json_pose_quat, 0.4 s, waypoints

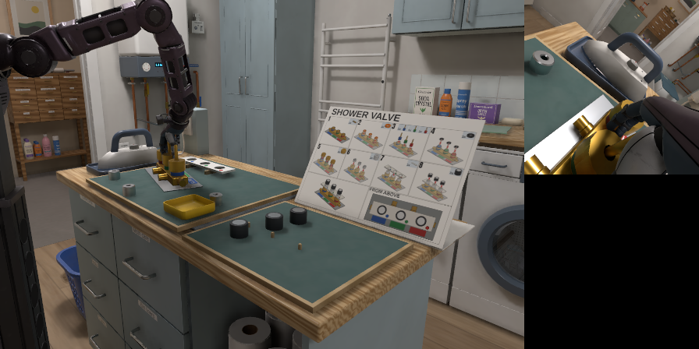R 237 -482 89, 1 0 -100, 93 36 0, 59, tips 13 3 104, 20 75 105, 5 76 106, -8 33 54, -18 33 47. Base. Camera -1058 -428 372, 93 -26 -27, -27 -96 0
{"arm": {"position": [0.237, -0.482, 0.089], "rotation": [0.002, 0.565, 0.825, 0.002], "gripper": 0.059, "thumb": [0.013, 0.003, 0.104], "index": [0.020, 0.075, 0.105], "middle": [0.005, 0.076, 0.106], "ring": [-0.008, 0.033, 0.054], "little": [-0.018, 0.033, 0.047]}, "base": [0.000, 0.000, 0.000]}

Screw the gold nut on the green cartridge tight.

{"arm": {"position": [0.238, -0.482, 0.088], "rotation": [-0.001, 0.165, 0.986, 0.001], "thumb": [0.012, 0.003, 0.104], "index": [0.019, 0.075, 0.105], "ring": [-0.008, 0.034, 0.055], "little": [-0.018, 0.033, 0.049]}}
